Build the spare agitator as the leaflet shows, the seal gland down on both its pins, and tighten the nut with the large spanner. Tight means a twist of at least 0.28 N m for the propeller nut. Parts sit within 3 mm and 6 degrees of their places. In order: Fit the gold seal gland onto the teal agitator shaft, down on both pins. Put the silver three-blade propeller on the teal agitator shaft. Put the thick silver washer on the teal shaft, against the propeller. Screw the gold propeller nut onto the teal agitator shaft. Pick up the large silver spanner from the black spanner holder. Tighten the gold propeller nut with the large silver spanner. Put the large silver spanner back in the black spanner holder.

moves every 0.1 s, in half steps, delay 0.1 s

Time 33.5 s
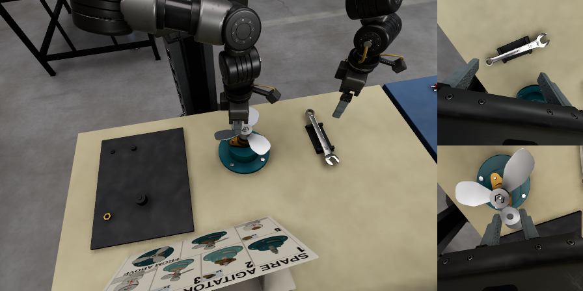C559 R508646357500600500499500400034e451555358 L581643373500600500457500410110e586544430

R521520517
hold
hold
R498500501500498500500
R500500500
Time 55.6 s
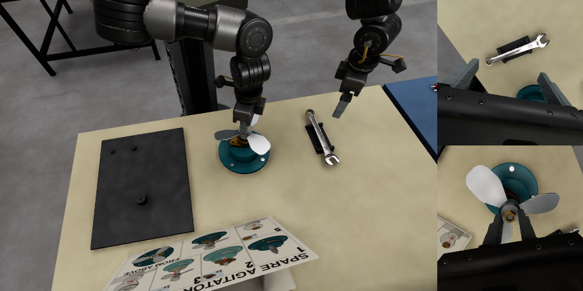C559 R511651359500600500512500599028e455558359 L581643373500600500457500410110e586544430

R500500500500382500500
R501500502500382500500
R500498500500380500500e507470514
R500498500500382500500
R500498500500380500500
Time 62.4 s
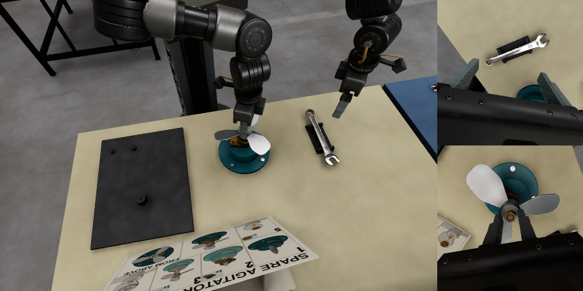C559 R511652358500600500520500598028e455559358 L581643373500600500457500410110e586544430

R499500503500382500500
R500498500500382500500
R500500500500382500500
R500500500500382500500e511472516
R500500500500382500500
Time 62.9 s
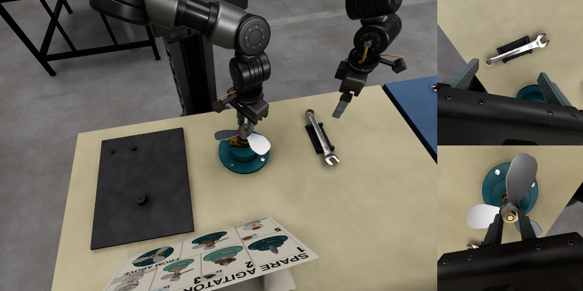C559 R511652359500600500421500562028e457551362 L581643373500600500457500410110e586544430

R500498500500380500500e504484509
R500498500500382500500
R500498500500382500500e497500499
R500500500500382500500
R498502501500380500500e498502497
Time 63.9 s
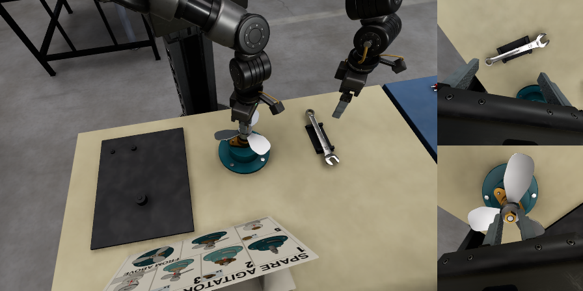C559 R511652359500600500468500405028e458549364 L581643373500600500457500410110e586544430

R500500500500382500500
R498500501500382500500e498504497
R500498500500382500500e498504497
R500500500500382500500
R500500500500382500500e500500500
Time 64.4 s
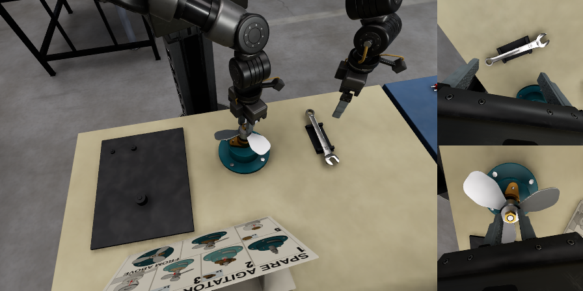C559 R511652359500600500570500429028e458549364 L581643373500600500457500410110e586544430

R500500500500390500500
R500500500500426500500
hold
hold
R498498501501500502487
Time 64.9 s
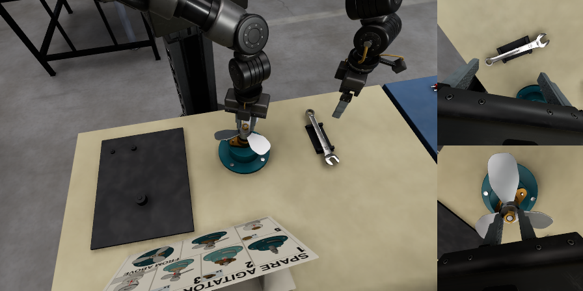C559 R511652359500600499596500474028e458548364 L581643373500600500457500410110e586544430

hold
R500500500500500500500
R500500500
hold
hold
R500500500500544500500
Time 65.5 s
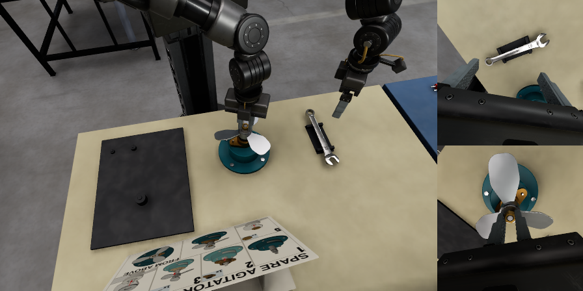C559 R511652359500600500597500474018e458548365 L581643373500600500457500410110e586544430

R500500500500590500500
R500500500500616500500
R500500500500618500500
R500500500499620498500
R500500500499620498500
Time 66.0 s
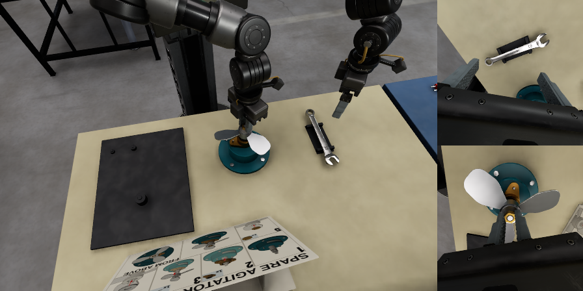C559 R511652359500600500541500409018e456554361 L581643373500600500457500410110e586544430

R500500500500618500500
R500500500500618500500
R500500500500620500500
R500500500500620500500
R500500500500618500500e498508497
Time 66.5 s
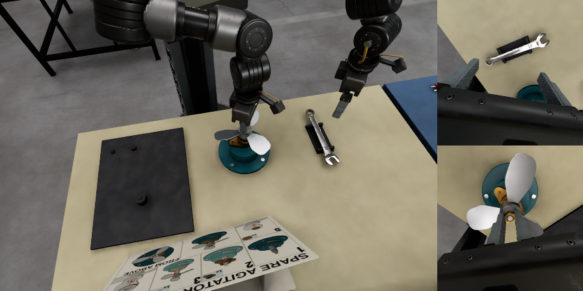C559 R511652359500600500445500417018e454561358 L581643373500600500457500410110e586544430

R500500500500618500500
R500500500500618500500e501494502
R500500500500618500500
R500500500500618500500e502492503
R500500500500618500500
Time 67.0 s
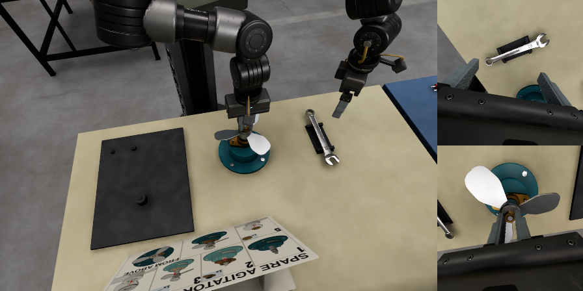C559 R511652359500600500400500502018e454561357 L581643373500600500457500410110e586544430

R500500500500618500500e501496502
R500500500500618500500e500500500
R500500500500618500500e501496502
R500500500500620500500e500500500
R500500500500620500500e504498502
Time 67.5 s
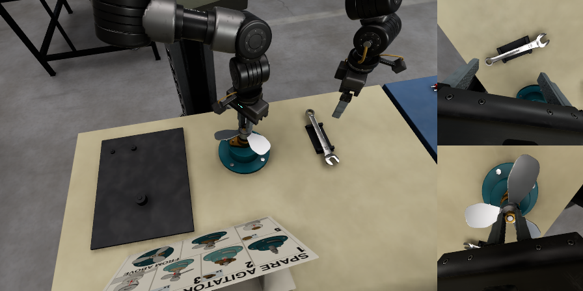C559 R511652359500600500447500585018e454561358 L581643373500600500457500410110e586544430

R500500500500620500500e503502501
R500500500500618500500e503502501
R500500500500618500500e500500500
R500500500500620500500
R500500500500610500510
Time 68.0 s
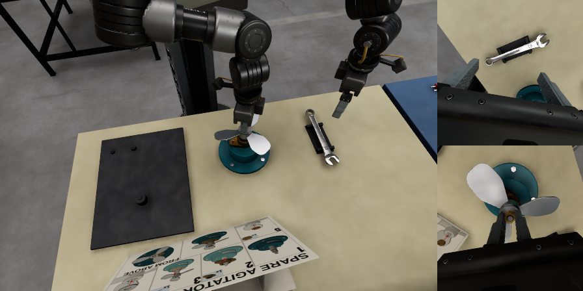C559 R511652359500600500545500590018e454562357 L581643373500600500457500410110e586544430

R500500500500574500500
hold
hold
R501500502500492500500
R501500502500456500500e503484505
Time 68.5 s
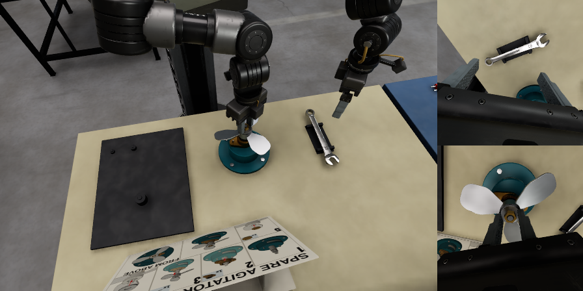C559 R511652359500600500570500572028e453564357 L581643373500600500457500410110e586544430

R500500500500414500500
R500498500500388500500
R500498500500382500500e505470511
R498500501500382500500
R498500501500380500500
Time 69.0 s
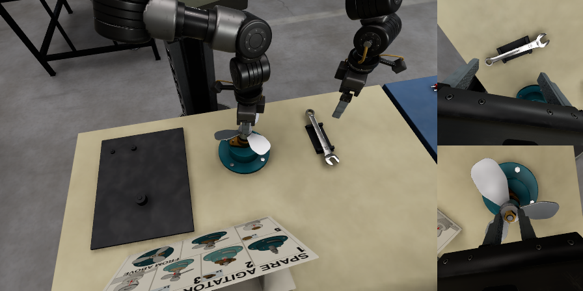C559 R511652359500600500491500600028e455558359 L581643373500600500457500410110e586544430

R498500501500380500500
R499498498500382500500e510472515
R500500500500382500500
R500498500500382500500
R500500500500380500500
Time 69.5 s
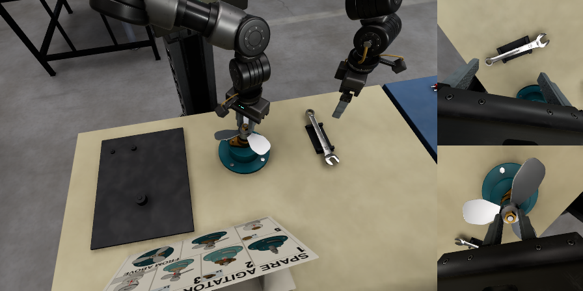C559 R511652359500600500411500546028e457552362 L581643373500600500457500410110e586544430

R500498500500380500500
R500500500499382498500e506486508
R500498500499382498500e500498500
R498500501500380500500
R498500501500380500500e499504498
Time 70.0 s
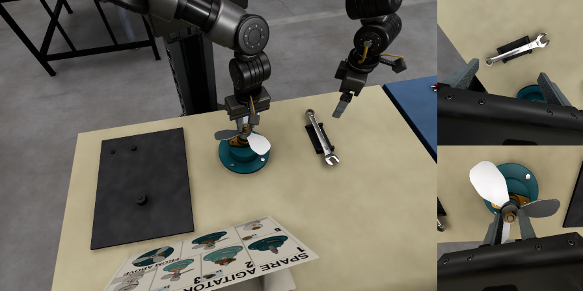C559 R511652359500600500414500449028e458549364 L581643373500600500457500410110e586544430

R500500500500382500500e498506497
R500500500500382500500
R500500500500382500500e501498502
R500500500500382500500e500498500
R500500500500382500500e497506495
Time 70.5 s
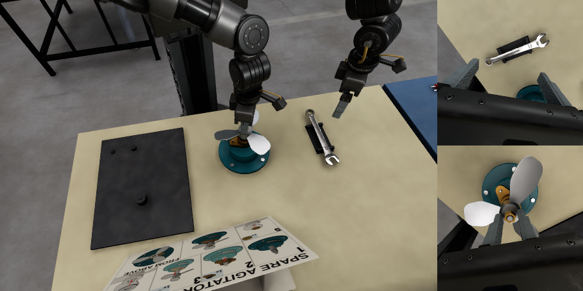C559 R511652359500600500497500400028e458549364 L581643373500600500457500410110e586544430

R500500500500380500500
R500500500500380500500e499502498
R500498500500382500500
R500500500500382500500e499502498
R500500500500390500500
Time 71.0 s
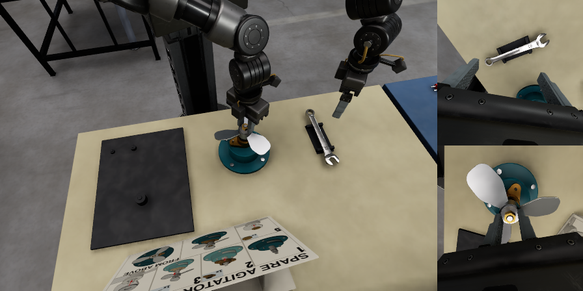C559 R511652358500600500583500444028e458548364 L581643373500600500457500410110e586544430

R500500500500426500500
R500498500500468500500
hold
R498500501500500500487
hold
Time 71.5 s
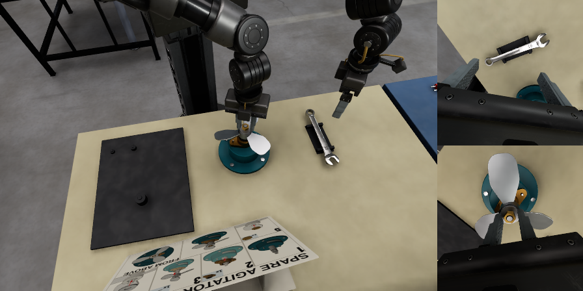C559 R512652359500600500597500475028e458548365 L581643373500600500457500410110e586544430

hold
hold
R500500500500506500500
R500500500500542500500
R500500500500580500500
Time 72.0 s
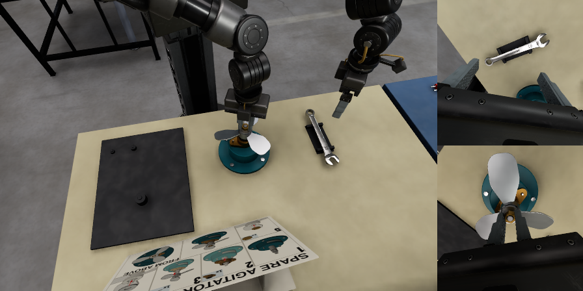C559 R511652359500600500594500466018e458548364 L581643373500600500457500410110e586544430

R500500500500604500500
R500500500500610500500
R500500500500610500500
R500500500500610500500
R500500500500610500500
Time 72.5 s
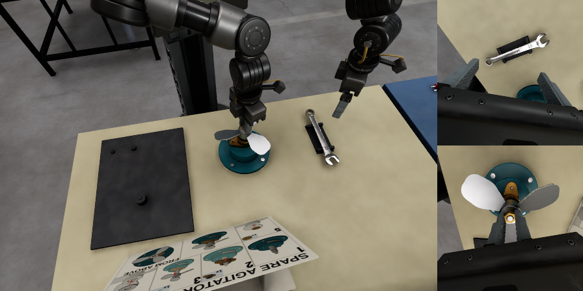C559 R511652359500600500530500405018e456555360 L581643373500600500457500410110e586544430

R500500500500610500500
R500500500500612500500
R500500500500612500500
R500500500499610498500e492518491
R500500500499610498500e495506496
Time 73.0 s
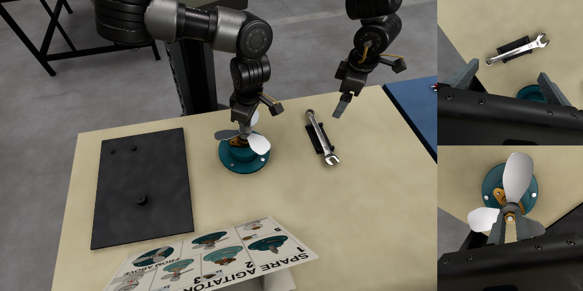C559 R511652359500600500441500419018e454561358 L581643373500600500457500410110e586544430

R500500500500610500500e497498499
R500500500500608500500
R500500500500610500500e500500500
R500500500500610500500
R500500500500610500500e501496502
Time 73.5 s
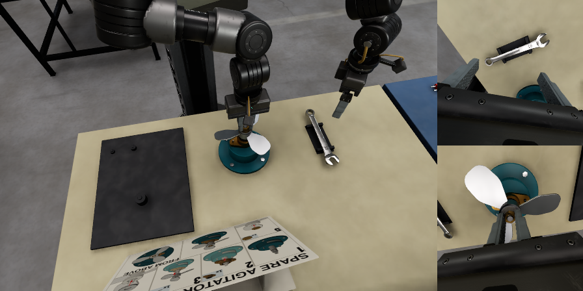C559 R511652359500600500400500499018e454562357 L581643373500600500457500410110e586544430

R500500500500610500500
R500500500500610500500e501496502
R500500500500604500500e501496502
R500500500500568500500
R500500500500530500500
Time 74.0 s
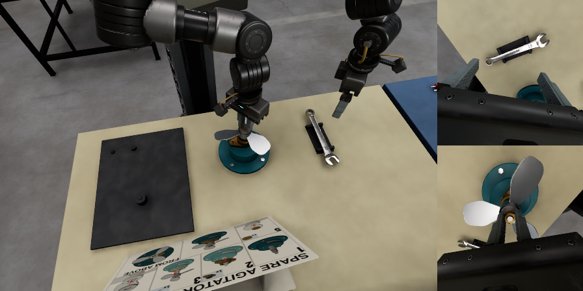C559 R511652359500600500432500574018e454561358 L581643373500600500457500410110e586544430

hold
hold
R500500500500510500500
R500500500500520500500
R500500500500524500500
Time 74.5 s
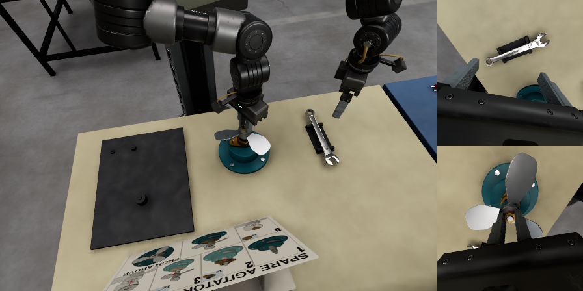C559 R511652359500600500440500580018e454562357 L581643373500600500457500410110e586544430

R500500500500526500500
R500500500500526500500e498492501
R500500500500526500500e505482507
R500500500500524500500
R500500500500524500500
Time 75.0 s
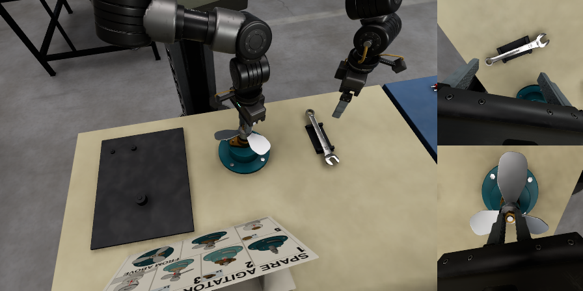C559 R511652359500600500456500590018e454561358 L581643373500600500457500410110e586544430

R500500500500496500500
hold
hold
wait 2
R500500500500500500515
R500500500500500500510
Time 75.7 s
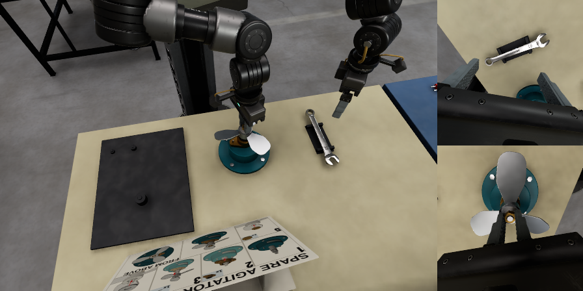C559 R511652359500600500457500590018e454561358 L581643373500600500457500410110e586544430

hold
hold
hold
hold
R500484500 L498516494500482500460
R497468499 L497532485500462500460e506540484
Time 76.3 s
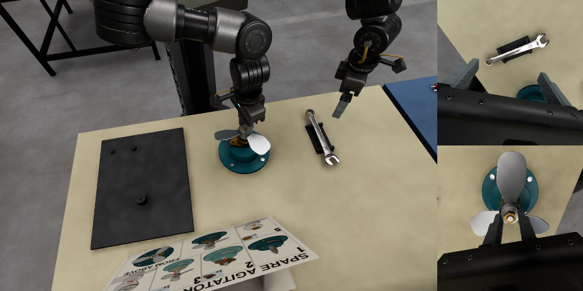C559 R511652359500600500456500590028e454560358 L581644373500600500460500408110e586545430

R486450490 L496540483500442500460e512556482
R471446479 L496536483500430500460e511556485
R451460464 L495534486500424500460e514558488
R433482452 L495532486499424498472e511558488
R420498444 L497532485499422498500e506552488
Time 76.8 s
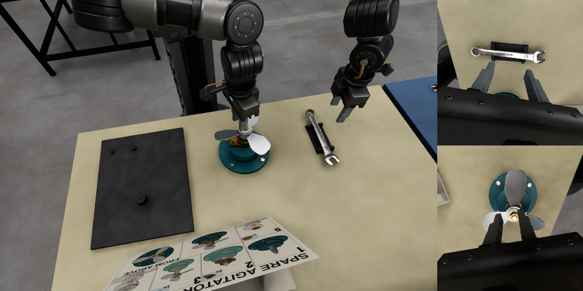C559 R503642353500600500456500590028e444553356 L580653369500600500516500401042e588559426

R418502442 L497532485500422500500e498542487
R421502443 L496532483500422500500
R422502444 L495532486500424500500
R421502445 L495532486499424498500
R420502444 L498534487499422498500
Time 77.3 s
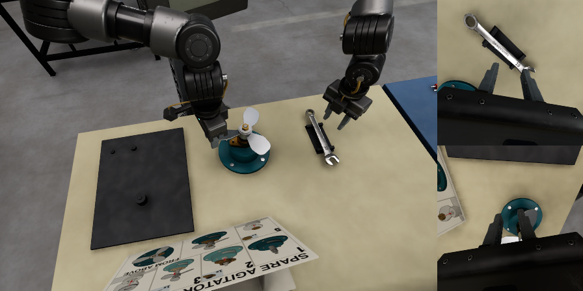C559 R483643339500600500456500590028e426554351 L580661365500600500573500432042e587569422

R420502444e438496494 L496534488500422500500e492534488
R421500443 L496534488498422501500
R422500444 L499534491500424500500
R422500444 L499536496500424500500
R424500446 L501538497499434498500
